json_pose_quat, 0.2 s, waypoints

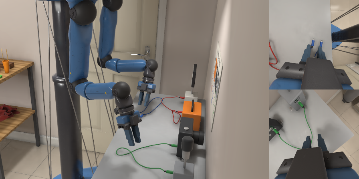R 366 -396 124, 33 -21 -92, -54 -84 -1, 26. L 314 58 78, -10 -37 -92, -97 25 0, 26. Base. Camera 568 -1406 812, -19 90 -40, 97 22 4
{"right": {"position": [0.366, -0.396, 0.124], "rotation": [0.054, 0.939, -0.279, 0.194], "gripper": 0.026}, "left": {"position": [0.314, 0.058, 0.078], "rotation": [0.156, 0.599, -0.776, 0.120], "gripper": 0.026}, "base": [0.000, 0.000, 0.000]}

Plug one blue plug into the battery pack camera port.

{"left": {"position": [0.314, 0.056, 0.073], "rotation": [0.156, 0.600, -0.775, 0.121]}}
